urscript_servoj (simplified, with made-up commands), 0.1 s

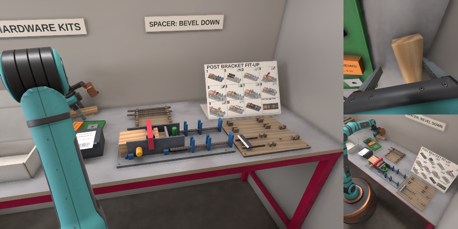R joints -73 18 94 -20 71 102, 352 692 12, 31 -12 -94, 38 93 0, 104. Camera 40 -315 510, 62 62 -49, 70 -72 -2
servoj([-1.2704, 0.3056, 1.6367, -0.3538, 1.2407, 1.7801])
rq_move(14)

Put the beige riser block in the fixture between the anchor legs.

servoj([-1.2708, 0.3069, 1.6338, -0.3527, 1.2435, 1.7792])
rq_move(107)
